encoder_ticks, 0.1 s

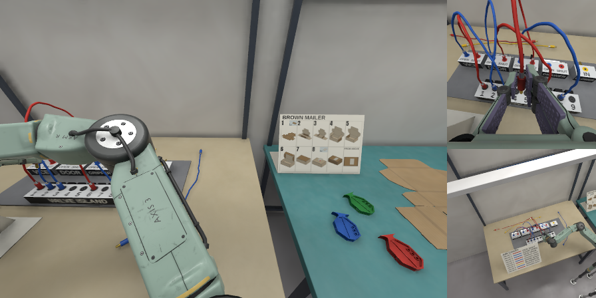R joints -31 117 -92 80 -118 102 95, 579 570 249, 81 12 -57, 15 -99 0, 14. Torso joints 619. Base. Camera 243 2 516, 82 2 -57, 3 -100 0
1695,3384,1005,2960,706,3212,3125,14,619,0,0,2048

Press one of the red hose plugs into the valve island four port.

1686,3336,920,3012,561,3189,3203,0,619,0,0,2048
